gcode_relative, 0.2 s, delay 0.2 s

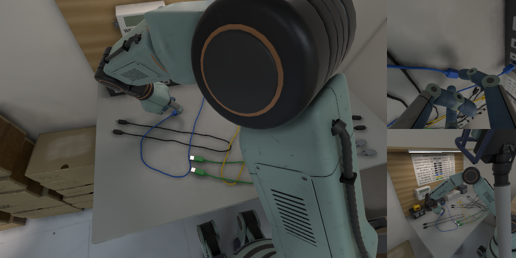R 469 157 882, 18 -44 -88, 33 -81 48, 32, tips 0 28 102, 19 11 147, -19 11 147. Base. Head -15 56. Camera 55 192 1371, 54 -14 -83, -26 -97 0

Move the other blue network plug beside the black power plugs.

G91 G1 X0.3 Y0.4 Z-3.8 A0.0 B0.0 C0.0 S32.1
